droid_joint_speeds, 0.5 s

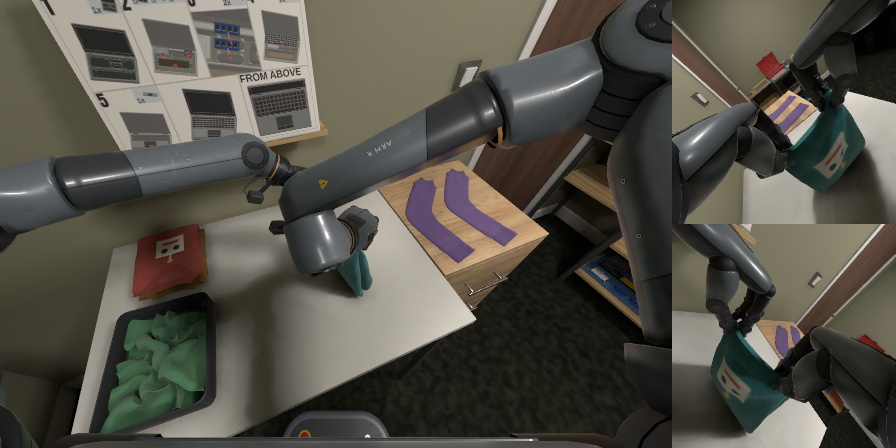R joints 112 37 -103 116 -114 92 -43, 459 -35 209, 21 -8 -97, 81 -55 22, 3, tips 18 34 124, 24 53 126, 6 54 125, -13 49 121. L joints 72 64 -73 109 115 -38 -31, 547 29 208, -1 -23 -97, -22 95 -22, 2, tips 15 -35 124, 24 -53 126, 6 -54 127, -13 -47 121. Torso joints 737. Base. Head 0 49. Camera 128 0 640, 66 0 -75, 0 -100 0

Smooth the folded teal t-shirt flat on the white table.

[0.05, 0.31, 0.11, 0.15, 0.01, -0.14, -0.31, 1.00, 0.000, 0.000, 0.000, 0.000, 0.000, 0.000, 0.000, 0.000, 0.000, 0.000, 0.000, 0.000, 0.18, 0.11, -0.07, 0.15, -0.17, 0.01, 0.47, 1.00, 0.000, 0.000, 0.000, 0.000, 0.002, 0.000, 0.000, 0.000, 0.000, 0.000, 0.000, 0.000, 0.000, 0.000, 0.000, 0.000, 0.00, 0.00]
